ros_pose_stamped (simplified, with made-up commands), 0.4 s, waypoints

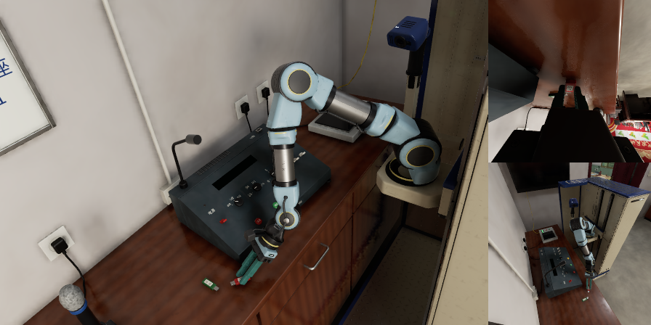R 664 -417 23, 60 -34 -72, 49 87 0, 18. Camera 1097 134 954, -56 -58 -60, -63 76 -15
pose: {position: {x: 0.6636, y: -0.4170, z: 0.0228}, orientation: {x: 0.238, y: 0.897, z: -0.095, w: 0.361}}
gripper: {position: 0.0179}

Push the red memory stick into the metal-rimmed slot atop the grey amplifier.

pose: {position: {x: 0.6515, y: -0.4058, z: 0.1004}, orientation: {x: 0.410, y: 0.837, z: -0.058, w: 0.358}}
gripper: {position: 0.0000}
